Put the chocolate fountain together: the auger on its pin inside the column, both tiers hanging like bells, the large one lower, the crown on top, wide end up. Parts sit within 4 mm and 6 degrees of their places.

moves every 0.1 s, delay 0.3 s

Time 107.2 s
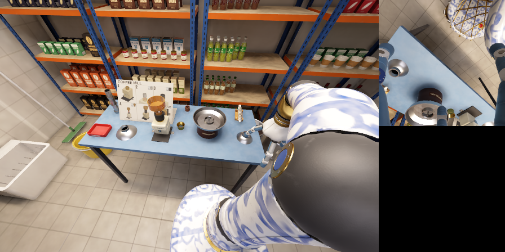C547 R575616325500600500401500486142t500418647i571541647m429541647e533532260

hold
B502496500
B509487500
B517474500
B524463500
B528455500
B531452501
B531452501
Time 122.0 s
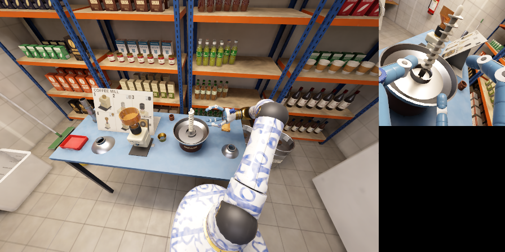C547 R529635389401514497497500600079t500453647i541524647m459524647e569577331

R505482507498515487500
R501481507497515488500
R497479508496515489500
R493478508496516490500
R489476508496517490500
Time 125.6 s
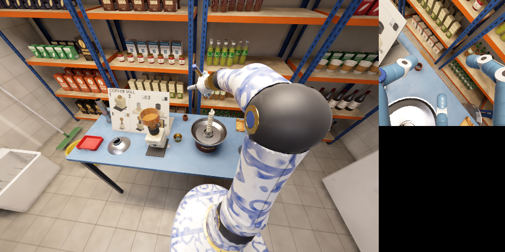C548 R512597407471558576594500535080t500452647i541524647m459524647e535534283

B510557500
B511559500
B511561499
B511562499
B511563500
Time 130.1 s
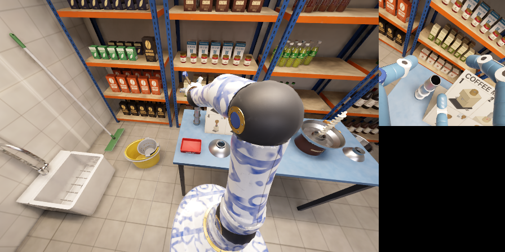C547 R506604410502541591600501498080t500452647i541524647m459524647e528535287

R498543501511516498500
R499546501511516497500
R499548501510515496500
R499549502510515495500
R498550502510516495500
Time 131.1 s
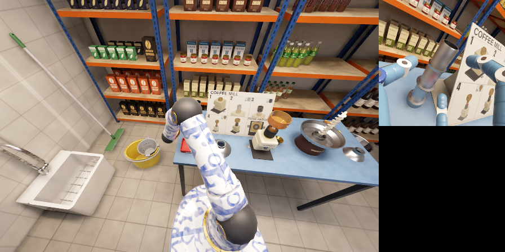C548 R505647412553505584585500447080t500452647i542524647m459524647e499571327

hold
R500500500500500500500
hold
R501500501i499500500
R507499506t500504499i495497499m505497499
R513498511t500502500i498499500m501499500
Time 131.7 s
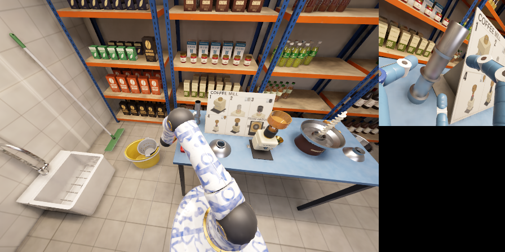C547 R505656413560500580580500440080t500452647i542524647m459524647e493585332

R516499514500500501500t500504500i495497500m505497500
R514499515t500499500i501501500m499501500
R513499516t500499500
R512500515m498501500
R511500514
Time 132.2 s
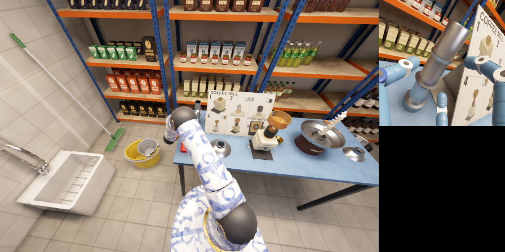C547 R510655418560500580580500440072t500456646i538522647m462522646e495585334

R509499512
R505499507
hold
hold
Rt500509500i493496500m507496500
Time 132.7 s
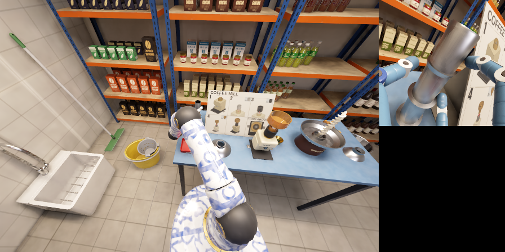C548 R516655425560500580580501440076t500454646i540523646m460523646e499587336

Rt500509501
Rt500509501i493496500m507496500
Rt500509500i494496500m506497500
Rt500510499
Rt500511499m503498500
Rt500511499i496497500m503497500
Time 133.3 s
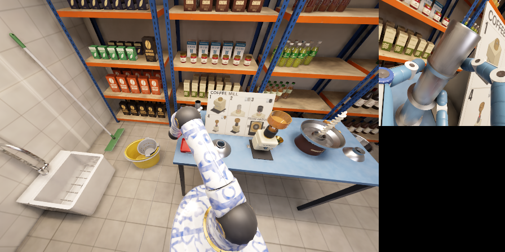C547 R516655425560500580580501440059t500464647i533519646m467519646e499587336

Rt500512498i495494500m504495500
Rt500514496i495492499m505493499
Rt500517494i494489498m506491498
Rt500518493i494487497m506489497
Rm506488497
R501498500
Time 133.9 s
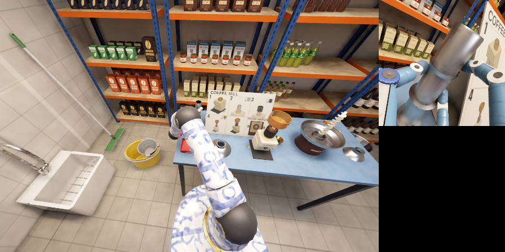C547 R516655425560500580580501440052t500470648i530520648m470519647e499587336

R501488500
R500475500
R500462499
R500455499
R501449497
R502448494500502499500
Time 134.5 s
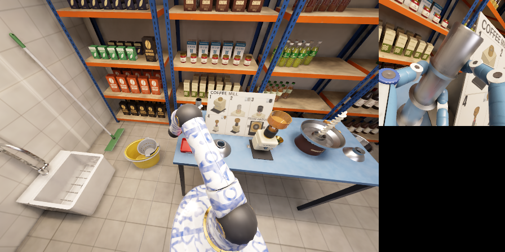C548 R516649425559500580580500441052t500470648i530520647m470519647e500583335

R505450485500504499500
R508454477500505500500
R513456472501505500500
R517458471501505499500
R519460470500504500500
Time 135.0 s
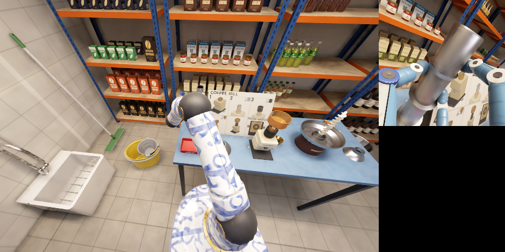C548 R517623420562500579579500438052t500470648i530520647m470519647e504565325

R519461470500504500500
R520461469500504500500
R521461470500504500500
R521461470500504500500
R521461470500504499500
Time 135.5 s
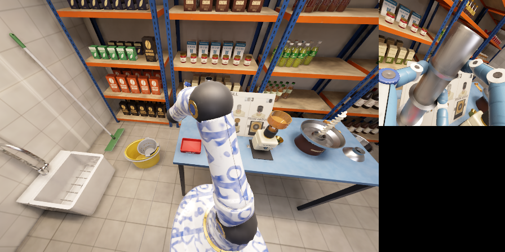C547 R527602405567500574574499433052t500470648i530520647m470519647e512547309

R519463473500504499500
R517466476
R513473482500503500500
R509481488
R504490495
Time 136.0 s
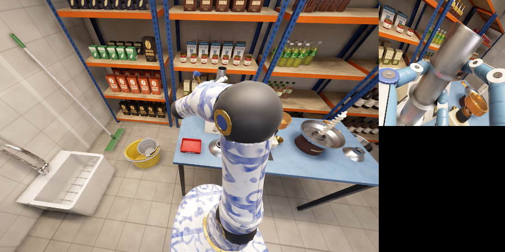C547 R537582389571500571571499429052t500470648i530520647m470519647e522536288

hold
hold
hold
hold
B499496500
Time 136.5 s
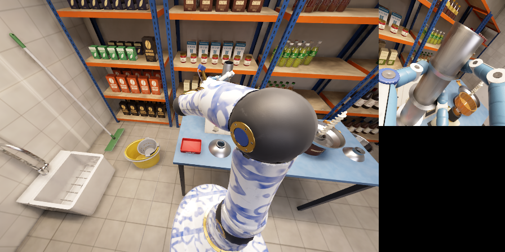C547 R541576385572500569569499428052t500470648i530520647m470519647e526533280

B498492500
B496487500
B495483500
B494479500
B494475500
B492471500
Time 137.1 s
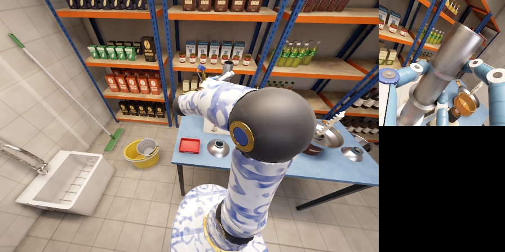C548 R541576385572500569569499428052t500470648i530520647m470519647e526533280

B491468500
B490464500
B489461500
B488457500
B488455500
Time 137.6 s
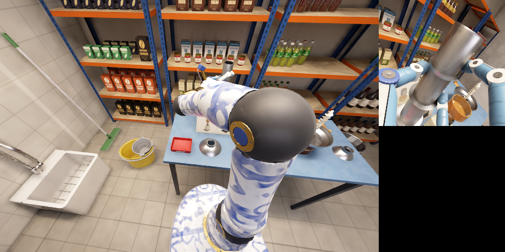C548 R540576385572500569569499428052t500470648i530520647m470519647e526533280

B487452500
B486450500
B486449500
B486447500
B485446500
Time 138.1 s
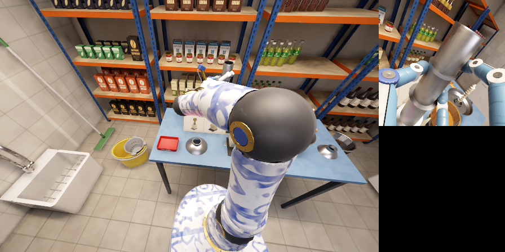C548 R541576385572500569569499428052t500470648i530520647m470519647e526533280

B484445500
B484444500
B485444500
B485444500
B485445500
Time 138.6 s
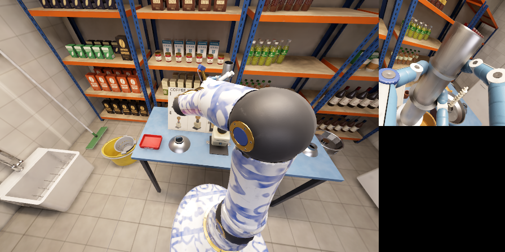C548 R540576385572500569569499428052t500470648i530520647m470519647e526533280

B485446500
B486448500
B486449500
B486451500
B487453500
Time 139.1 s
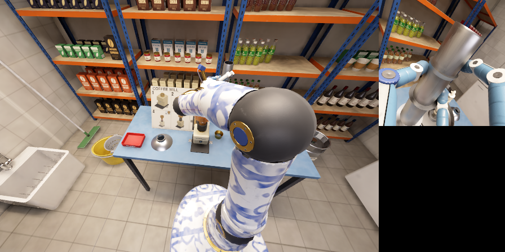C547 R540576385572500569569499428052t500470648i530520647m470519647e526533280

B488456499
B489459499
B489462500
B490465500
B491468500
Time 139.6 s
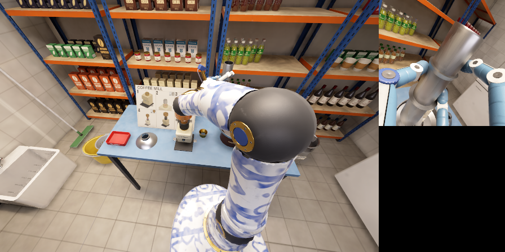C547 R540576385572500569569499428052t500470648i530520647m470519647e526533280

B493472500
B494477500
B495481500
B496485500
B497489500
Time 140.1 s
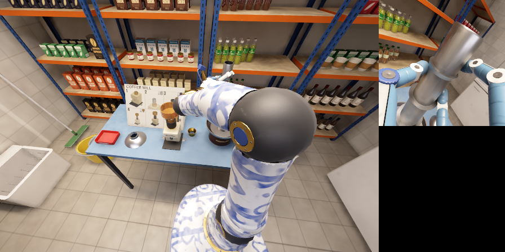C547 R540576385572500569569499428052t500470648i530520647m470519647e526533280

B498493500
hold
hold
hold
hold
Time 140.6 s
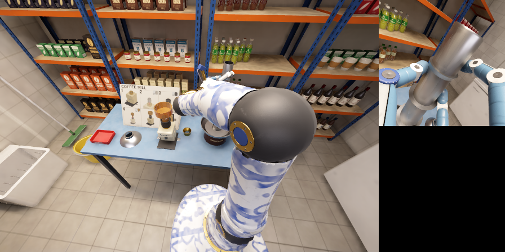C547 R540576385572500569569499428052t500470648i530520647m470519647e526533280

R507502509
R513505518
R514509520
R511511515
R506514508
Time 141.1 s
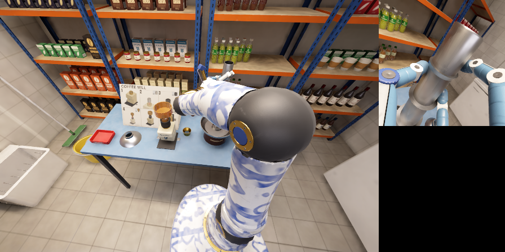C547 R541576386572500569569499428052t500470648i530520647m470519647e526534281

R503518502
R501528499
R500537499
R499543501
R500545500
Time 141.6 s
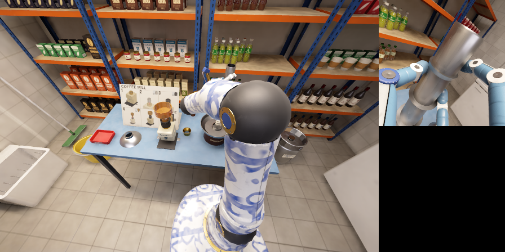C548 R546583393572500569569499428052t500470648i530520647m470519647e524536288

R500546500
R500546500
R500543500
R500538499
R500529499
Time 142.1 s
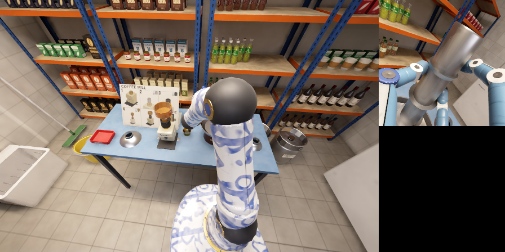C547 R546605393572500569569499428052t500470648i530520647m470519647e519542303

R500520500
R501515500
R501514499
R500512499
R500510500
